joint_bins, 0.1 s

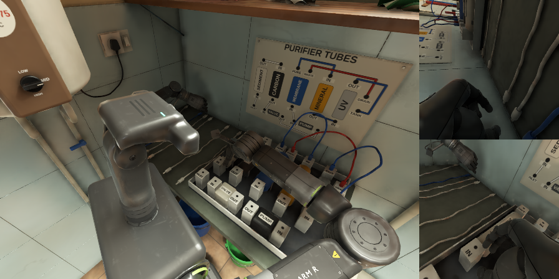R joints 107 15 -85 109 -100 59 -113, 377 141 1025, -21 25 -95, 76 64 0, 30, tips 15 24 124, 24 70 126, 7 69 125, -10 41 66, -21 39 60. L joints 88 75 -80 55 136 -61 -125, 565 593 964, 69 18 -70, -25 97 0, 13, tips 15 -27 124, 15 -67 126, 7 -43 74, -10 -40 66, -21 -39 59. Torso joints 239. Base. Camera 28 -249 1569, 43 63 -65, 82 -57 0

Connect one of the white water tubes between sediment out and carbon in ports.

128 128 128 128 128 128 128 81 128 128 128 128 128 128 128 128 128 128 128 128 128 128 128 114 133 131 137 143 143 109 35 128 128 128 128 128 128 128 128 128 128 128 128 128 128 128 128 128 128 128
